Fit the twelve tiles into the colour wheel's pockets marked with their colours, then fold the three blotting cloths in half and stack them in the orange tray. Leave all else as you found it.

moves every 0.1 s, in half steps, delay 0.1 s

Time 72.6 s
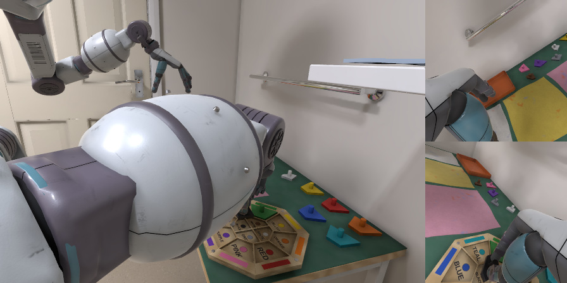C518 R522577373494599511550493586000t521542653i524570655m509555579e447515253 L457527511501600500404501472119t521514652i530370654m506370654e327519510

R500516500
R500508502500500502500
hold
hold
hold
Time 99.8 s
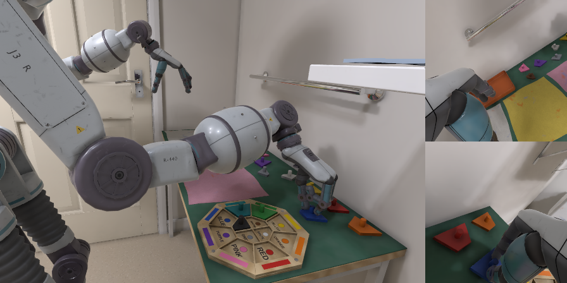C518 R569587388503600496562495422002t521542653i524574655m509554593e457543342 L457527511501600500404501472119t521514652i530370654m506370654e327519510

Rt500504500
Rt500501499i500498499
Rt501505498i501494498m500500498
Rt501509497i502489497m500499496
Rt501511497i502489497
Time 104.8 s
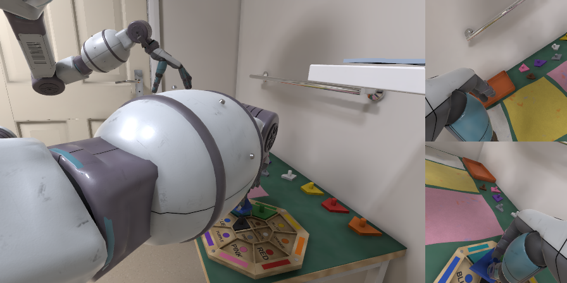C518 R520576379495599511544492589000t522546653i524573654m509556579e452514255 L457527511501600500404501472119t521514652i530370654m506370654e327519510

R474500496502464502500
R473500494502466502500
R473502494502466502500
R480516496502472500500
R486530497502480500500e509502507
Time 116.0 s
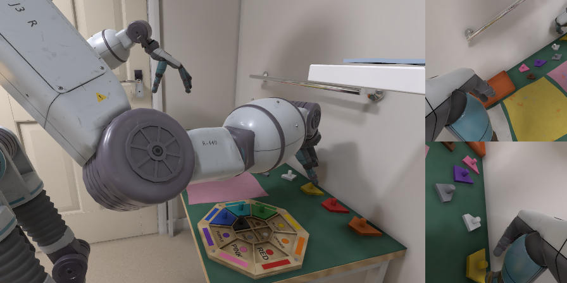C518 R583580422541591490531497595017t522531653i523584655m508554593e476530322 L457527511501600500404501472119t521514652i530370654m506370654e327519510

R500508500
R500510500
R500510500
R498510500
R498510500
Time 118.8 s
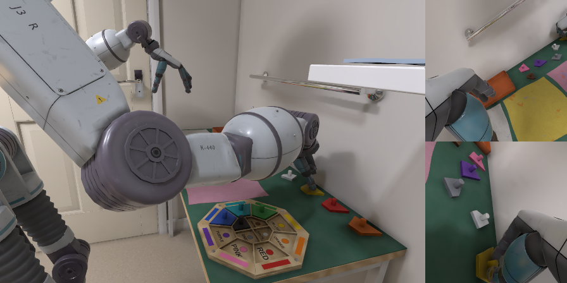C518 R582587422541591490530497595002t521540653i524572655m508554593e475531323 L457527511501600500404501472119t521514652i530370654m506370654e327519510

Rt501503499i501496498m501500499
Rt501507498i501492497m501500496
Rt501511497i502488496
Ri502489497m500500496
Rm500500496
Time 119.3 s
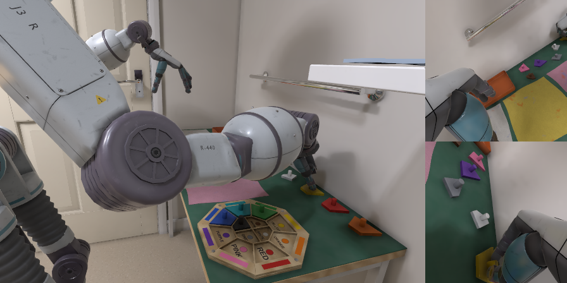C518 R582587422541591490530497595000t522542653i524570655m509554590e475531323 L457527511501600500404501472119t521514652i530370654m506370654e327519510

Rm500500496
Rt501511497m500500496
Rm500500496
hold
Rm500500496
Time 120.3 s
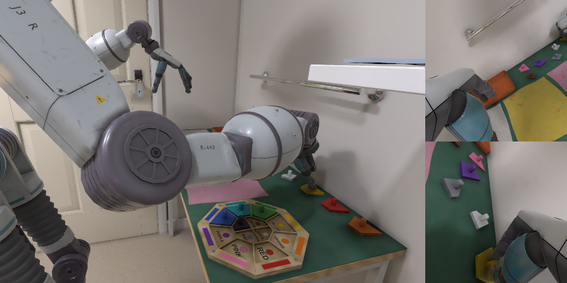C518 R582586422541591490530497595000t521542653i525570655m509555579e475531323 L457527511501600500404501472119t521514652i530370654m506370654e327519510

R498454494
R482456477502500500500
R465472457502500498500
R452490444502500496500
R449496440502500496500
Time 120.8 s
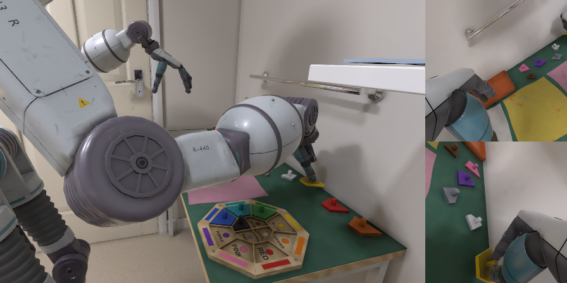C518 R578576416543590491530496595000t521542653i525570655m509556579e473531315 L457527511501600500404501472119t521514652i530370654m506370654e327519510

R449500440502500498500
R451500440502500496500
R451502442502500496500
R451502440502500498500
R451500440502500498500
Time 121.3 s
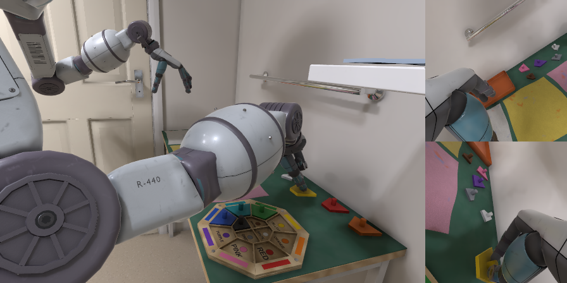C518 R564576400546588493530492595000t521542653i525570655m509556579e461535296 L457527511501600500404501472119t521514652i530370654m506370654e327519510

R451502440502500496500
R449502442502500496500
R451500440
R451500440502500496500e445492438
R453504441
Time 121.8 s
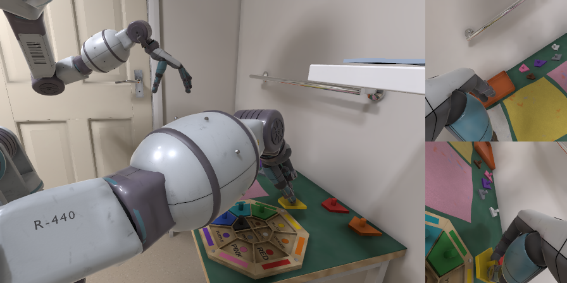C518 R551575384549587494529490595000t521542653i525570655m509556579e448533277 L457527511501600500404501472119t521514652i530370654m506370654e327519510

R460516453500500498500
R475524468500500498500t502511497
R487532485
R496524496
R500512502
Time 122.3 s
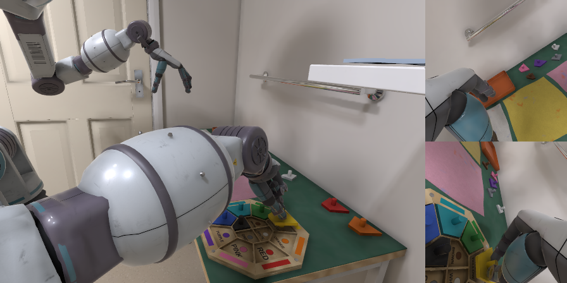C518 R544581375551586495529489595000t522542653i525570655m509556579e438532267 L457527511501600500404501472119t521514652i530370654m506370654e327519510

hold
hold
hold
R500500498
R500502498502502498500
R500504498504502496500
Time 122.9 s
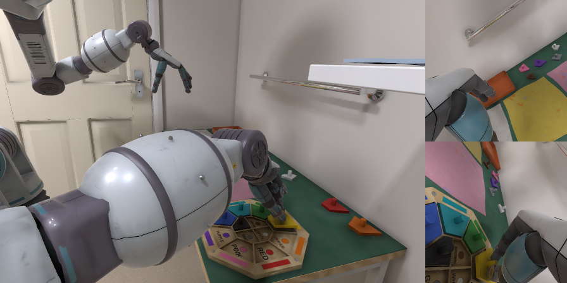C518 R544582375551586495529489595000t522542653i525570655m509556579e437532267 L457527511501600500404501472119t521514652i530370654m506370654e327519510

R500504500504500496500
R500504498504500498500
R500506498
R500508500
R500508502
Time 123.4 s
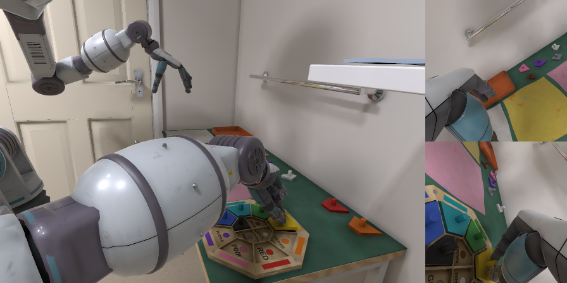C518 R544583375553585497530485594000t522542653i525570655m509556579e435533267 L457527511501600500404501472119t521514652i530370654m506370654e327519510

R498506500
R496504498t503510497
R496500498
R494500498
R496502498500500502500
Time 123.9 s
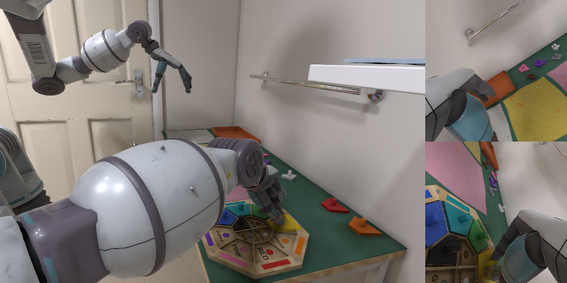C518 R543584375553585497529485594000t522542653i525570655m509556579e434533267 L457527511501600500404501472119t521514652i530370654m506370654e327519510

R500504500498500506500
R504504500497500510500
R504504500497500512500
R504504500497500512500
R504504502497500510500
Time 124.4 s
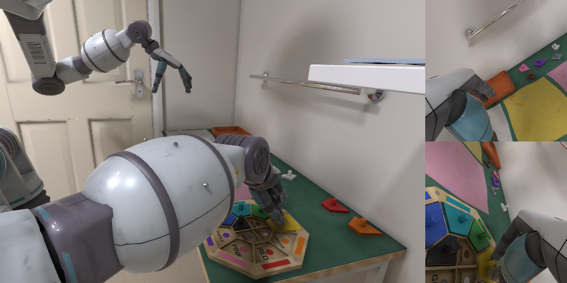C518 R544585375547588495530489595000t522542653i525570655m509556579e438532267 L457527511501600500404501472119t521514652i530370654m506370654e327519510

R502504502497500508500
hold
hold
hold
R500500500
hold
hold
hold
R500500500
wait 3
Rt502507498i501493497
Rt500502499i500498499
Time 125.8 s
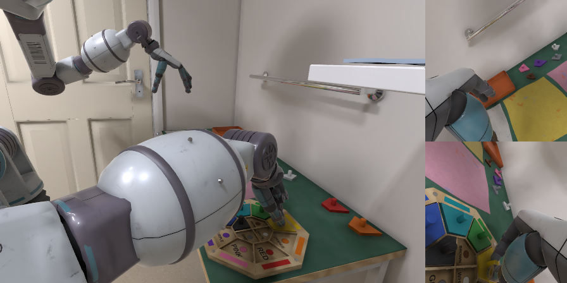C518 R544585375543590494531492595000t522542653i525570655m509556579e441531268 L457527511501600500404501472119t521514652i530370654m506370654e327519510

Rt500499500i500501500
hold
Rt500499500i500501500
Ri500501500
Rt501497500i500503500
Rt501493500i499509500m500500502
Rt500492501i498510500m500499509
Rm500499511
Ri499503500
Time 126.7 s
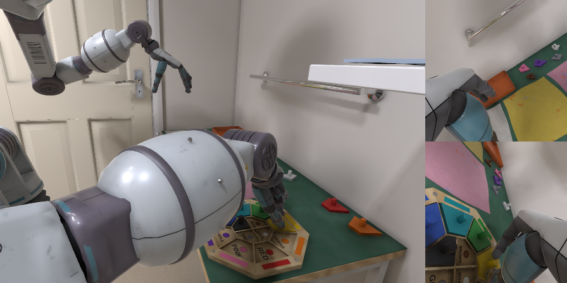C518 R544585375543590494531492595012t522535653i524580655m509555582e441531268 L457527511501600500404501472119t521514652i530370654m506370654e327519510

Rm500500506
Rt500501500m500500503
Rm500500502
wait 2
Rt500501500m500500501
Re481520517
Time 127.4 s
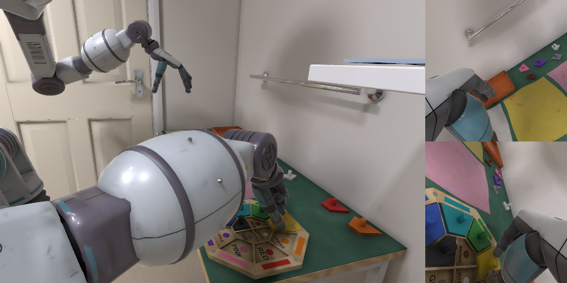C518 R544585375543590494531492595015t522533654i523583655m509554592e441531268 L457527511501600500404501472119t521514652i530370654m506370654e327519510

Re465536535
R498500502e457542543
Re459542547
Re458542549
Re458540553
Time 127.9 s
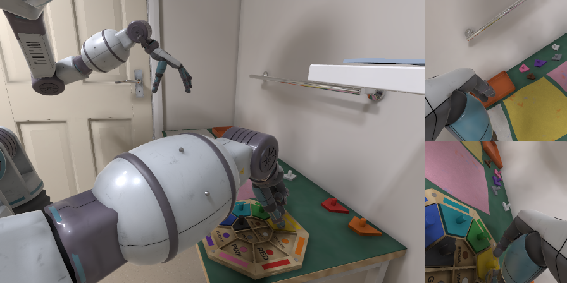C518 R544585375543590494531492595014t522534654i523583655m509554593e433539276 L457527511501600500404501472119t521514652i530370654m506370654e327519510

Re460536557
Re468528549
hold
hold
hold
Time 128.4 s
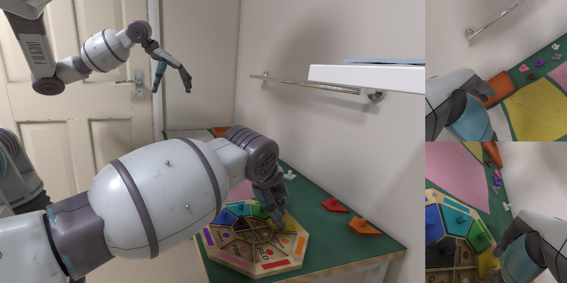C518 R544585375542590494531492595014t521534653i523583655m509554593e425547287 L457527511501600500404501472119t521514652i530370654m506370654e327519510

R500494500
R500484502
R502464502
R508452505
R531460516
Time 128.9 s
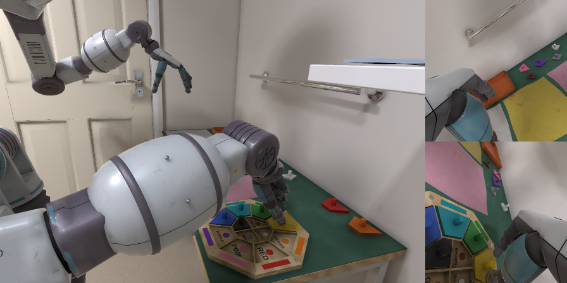C518 R544581375543590494531492595014t521534653i523583655m509554593e426546287 L457527511501600500404501472119t521514652i530370654m506370654e327519510

R554478528498500500500t500499500
R567494537t500498500i500502500e564500549
R571502541498498500500e562498553
R569506541496498500500
R571500539
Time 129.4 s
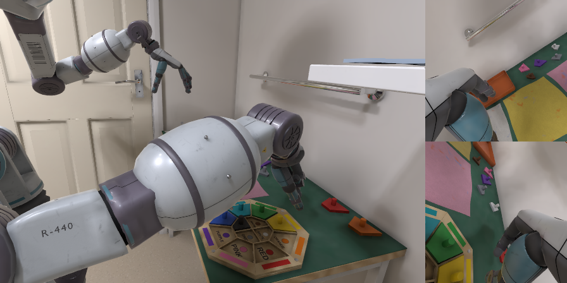C518 R557577382542590493530494595016t521533653i523584655m509554593e440545296 L457527511500600500404500472119t521514652i530370654m506370654e327519510

R569504537498498498500
R571506539498498498500
R571508539
R569508537498500500500
R563512531
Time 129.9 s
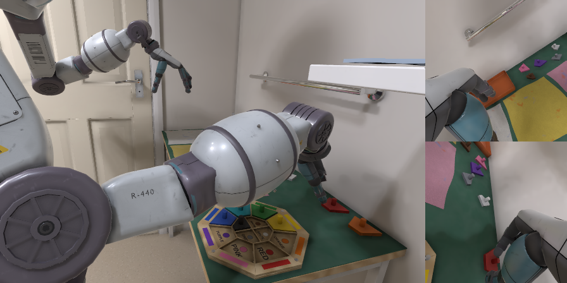C518 R577578393543590491529496596017t521532653i523585655m509554593e457541309 L457527511500600500404501472119t521514652i530370654m506370654e327519510

R554512524e537484543
R537512515
R523508510
hold
hold
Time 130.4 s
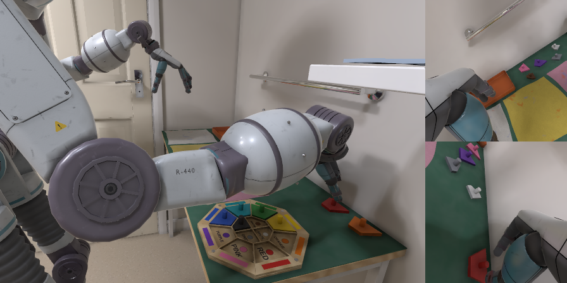C518 R589580398542590490529497596017t521532653i523585655m509554593e467537319 L457527511500600500404501472119t521514652i530370654m506370654e327519510

R500500500
hold
hold
R500502500
R500504500
R500508500
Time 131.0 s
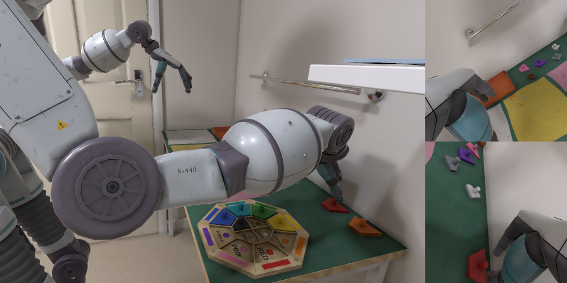C518 R590581399543590490529496596017t521532653i523585655m509554593e467537319 L457527511501600500404501472119t521514652i530370654m506370654e327519510

R500510500
R500510500
R500510502
R498510502
R498510500
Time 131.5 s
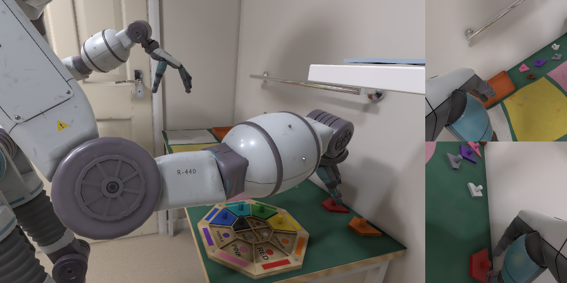C518 R590583399543590490529496596017t521532653i523585655m509554593e466537319 L457527511501600500404501472119t521514652i530370654m506370654e327519510

R500510500
R500510500500498498500
R500510500
R500510498500500500500
R500508500
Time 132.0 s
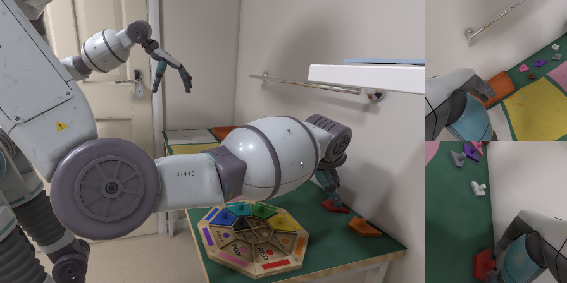C518 R589586399543590491528496596017t521532653i523585655m509554593e466537319 L457527511501600500404501472119t521514652i530370654m506370654e327519510

hold
R500502502
R500502500
hold
hold
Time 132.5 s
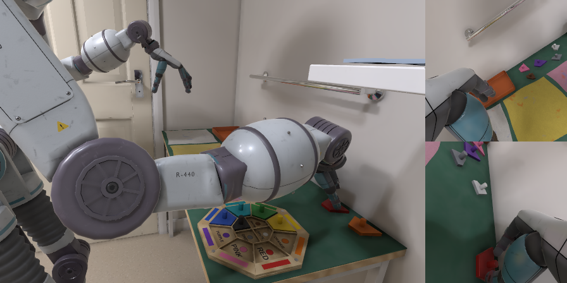C518 R589587399543590491529496596017t521532653i523585655m509554593e466537320 L457527511501600500404501472119t521514652i530370654m506370654e327519510

Rt500503500i500497500
Rt500506500i500494500
Rt500506500i500494500
Rt500505500i501493500
Rt500505500i501493500
Rt500505500i501494500
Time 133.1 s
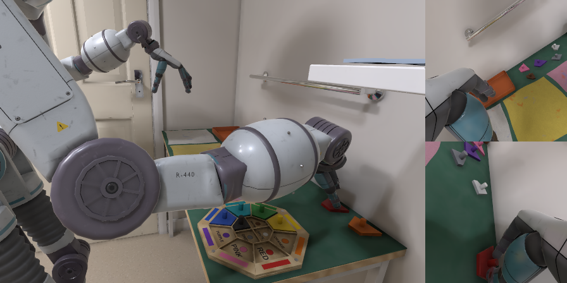C518 R589587399543590491529496596007t521539654i524577655m509554593e466537320 L457527511501600500404501472119t521514652i530370654m506370654e327519510

Rt500505500i501494500
Rt500505500i501493500
Rt500503499i500497499
Rt501507497i501493497m500500498
Rt501511496i502489495m500499496
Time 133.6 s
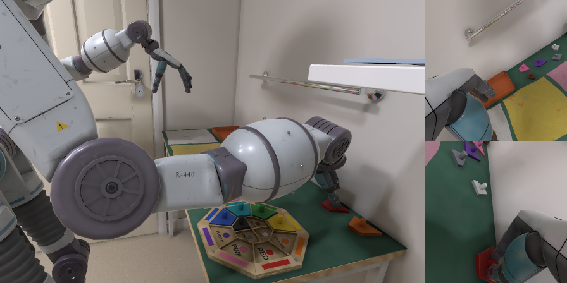C518 R589587399543590491529496596000t521542654i524572656m509554593e466537320 L457527511501600500404501472119t521514652i530370654m506370654e327519510

Rt501512496i502488496
Rm500500496
Rm500500496
Rm500500496
Rm500500496
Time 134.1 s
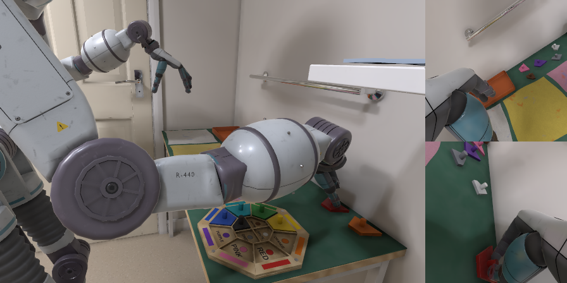C518 R589587399543590491529496596000t521543653i524571655m509554587e466537320 L457527511501600500404501472119t521514652i530370654m506370654e327519510

hold
Rm500500496
hold
Rt502511497m500500497
Rm500501498
hold
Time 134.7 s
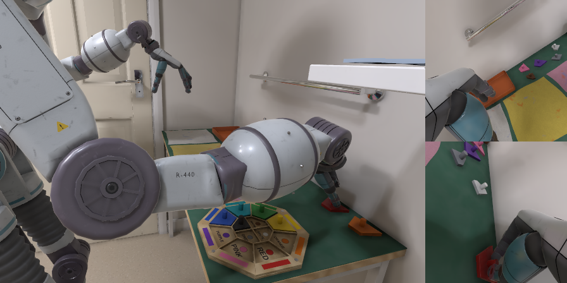C518 R589587399543590491529496596000t521543653i524571655m509554580e466537320 L457527511501600500404501472119t521514652i530370654m506370654e327519510

Rm500502498
R500498500
R500492500
R500480500
R500462500
R498450498500502500500
R483458489500514498500
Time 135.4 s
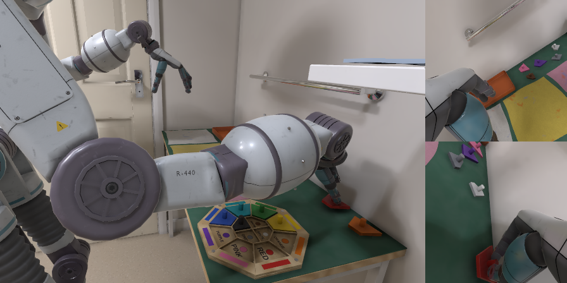C518 R589583399543590491529496596000t521543653i524571655m509556578e466537319 L457527511501600500404501472119t521514652i530370654m506370654e327519510

R468474478500524498500
R460490471498530498500
R462494471498534496500
R460500471498534496500
R460502471498534496500
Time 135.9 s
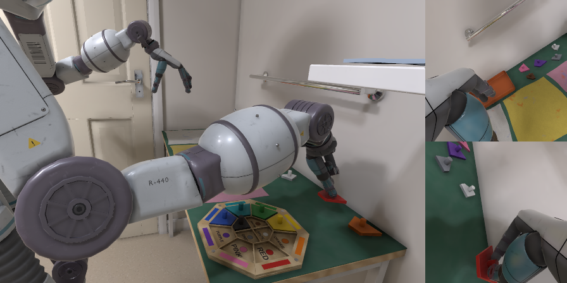C518 R582576393542589481548496588000t521543653i524571655m509556578e456543318 L457526511501600500404501472119t521514652i530370654m506370654e327519510

R460500469498534496500e445526512
R460502471498534498500e454520499
R462500469498534498500e458518501
R460502469498534496500e460516501
R460500471498534496500e467510492
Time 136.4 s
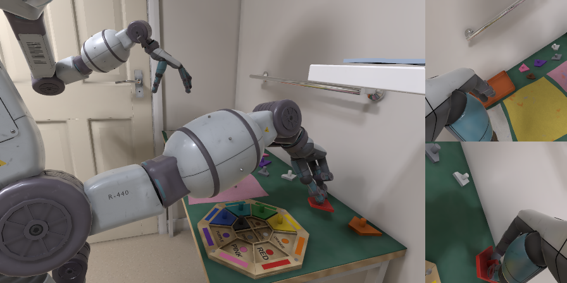C518 R571576384536588469572495569000t521543653i524571655m509556578e442550319 L457527511501600500404501472119t521514652i530370654m506370654e327519510

R460500471498534496500e477506486
R462500469498534498500e481504485
R462502469498534498500e476508498
R464500469498534496500e478506500
R460502469498534498500e483504493
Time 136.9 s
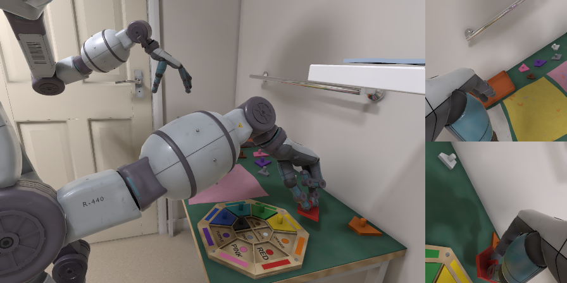C518 R560576375527587458590493544000t521543653i524571655m509556578e435552316 L457527511501600500404501472119t521514652i530370654m506370654e327519510

R462498469498534498500e482506501
R462500469496534498500e477508514
R462504469496534498500e483506507
R464500471498534498500e496500494
R464500469498534498500e494502498
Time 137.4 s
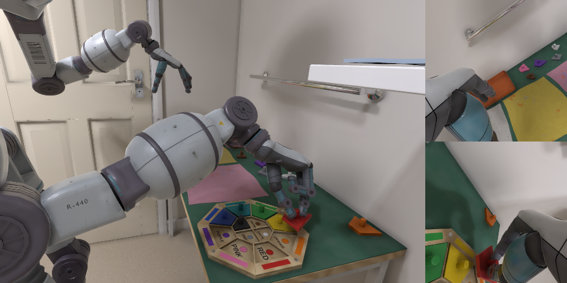C518 R549576366516586451599490514000t521543653i524571655m509556578e429553317 L457527511501600500404501472119t521514652i530370654m506370654e327519510

R463500467498534498500e496500498
R462502469498534498500e501498492
R461500467496534498500t503512497e498500498
R461502467496534500500
R464502469498532500500
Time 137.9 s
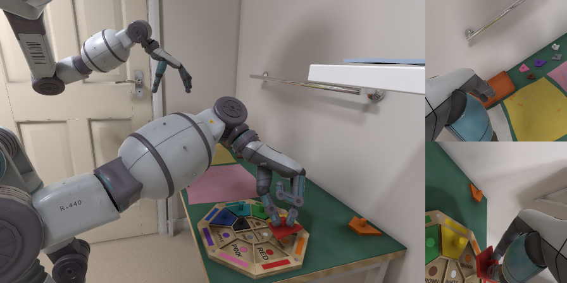C518 R539576357502585447598487484000t521543653i524571655m509556578e427553315 L457527511501600500404501472119t521514652i530370654m506370654e327519510

R472512476498526498500
R481528483498518500500
R489532491
R498524496
R500512500
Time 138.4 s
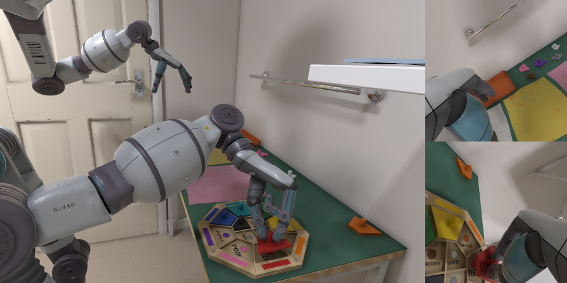C518 R531580351492585447592486464000t522543653i524571655m509556578e423555318 L457527511501600500404501472119t521514652i530370654m506370654e327519510

R500504502500502500500
hold
R500500500500500500500
hold
R498502498500498500500
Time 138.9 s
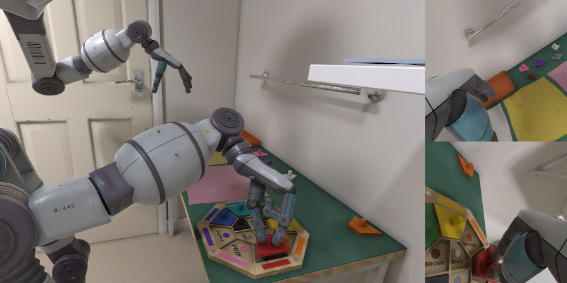C518 R532582352492585447592486464000t522543653i524571655m509556578e422555319 L457527511501600500404501472119t521514652i530370654m506370654e327519510

R498504500
R498506500498498500500
R498506500498498502500
R498506500500498502500
R500506500
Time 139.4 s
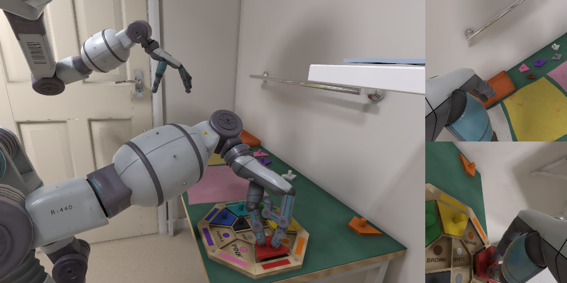C518 R531583351492584446593486465000t522543653i524571655m509556578e422555318 L457527511501600500404501472119t521514652i530370654m506370654e327519510

R500508500
R500508500
R500504504
R498500506
R498500506
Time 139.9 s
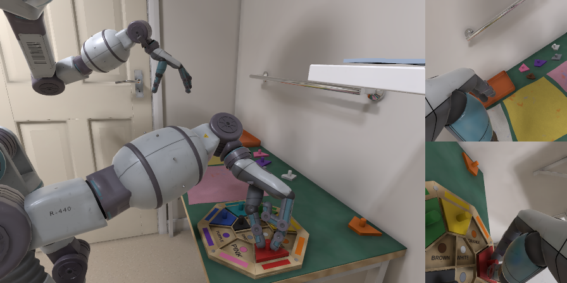C518 R531584352492584447593487466000t522543653i524571655m509556578e421555318 L457527511501600500404501472119t521514652i530370654m506370654e327519510

R498502504
R500502502504500500500
R500504500508500501500
R500504496510500503500
R500504496512500503500
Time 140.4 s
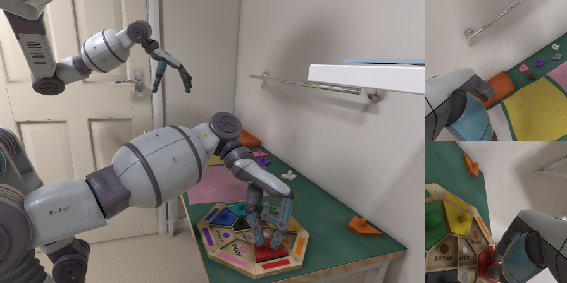C518 R531585352492586449593488465000t521544653i524571655m509556578e421555318 L457527511501600500404501472119t521514652i530370654m506370654e327519510

R502504496512500503500
R502504496510500503500e499500492
hold
hold
hold
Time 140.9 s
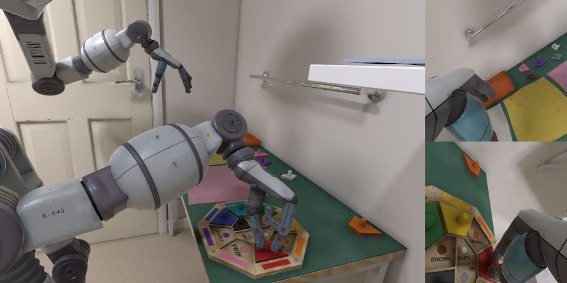C518 R531586351490589457593494465000t521544653i524572655m509556578e420555317 L457527511501600500404501472119t521514652i530370654m506370654e327519510

Rt502508498i501491497
Rt501503499i501497499
Rt500499500i500501500
hold
R500502500
Rt501499500i500501500
Rt501496500i500503500
Rt501492500i499508499m500498503
Rt501488500i498511499m500499505
Rt502487500i499508499m500499510
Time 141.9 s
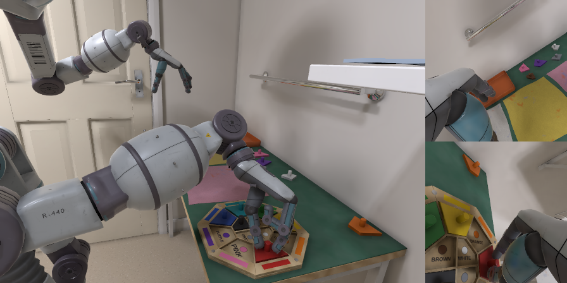C518 R531586352490589457593493465007t520539653i524578655m509555580e420555317 L457527511501600500404501472119t521514652i530370654m506370654e327519510

Rt502489500i500503500
Rt501498500i500499500m500500504
Rt500504501m499500503
hold
Rt499504500m500500503
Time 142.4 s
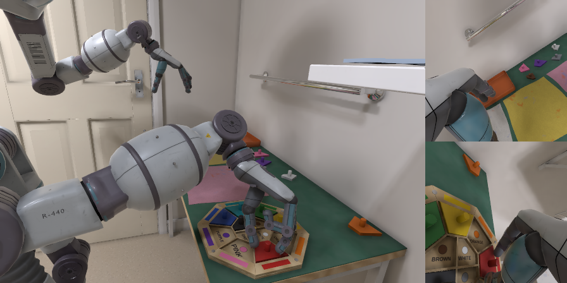C518 R531586352490589457593493465017t522531653i523583654m509554589e420555317 L457527511501600500404501472119t521514652i530370654m506370654e327519510

Rm500500503
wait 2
R500492500
R500482500
R502464500502500500500
R506452502504500500500
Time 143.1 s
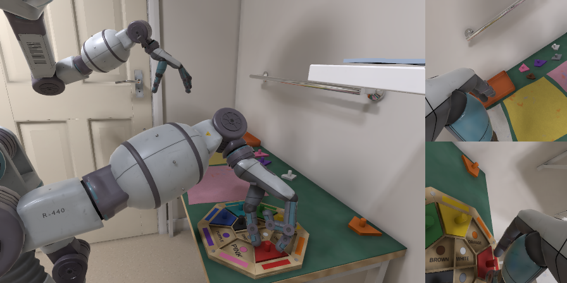C518 R531584352490590457593493465014t521534653i523583654m508554592e420555317 L457527511501600500404501472119t521514652i530370654m506370654e327519510

R527458508512502495500
R549474514521504490500t500498500i500501500e527496512
R561488517527506488500e539490491
R565496517529506486500e541488481
R565502517531506486500e542486473
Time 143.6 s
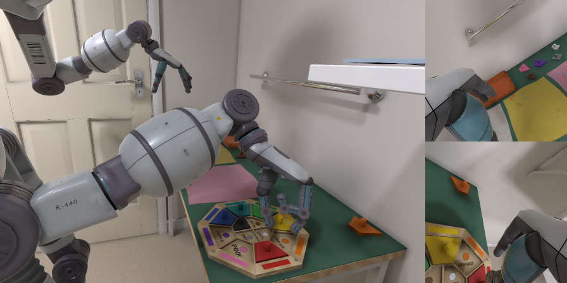C518 R540576355494595470592493461016t521533653i523584654m508554592e426554318 L457527511501600500404501472119t521514652i530370654m506370654e327519510

R563504517531506486500e533488479
R563500517531506486500e522492496
R564502519531506484500e513498513
R564504519531506484500e509500517
R564504519531506484500e518494499
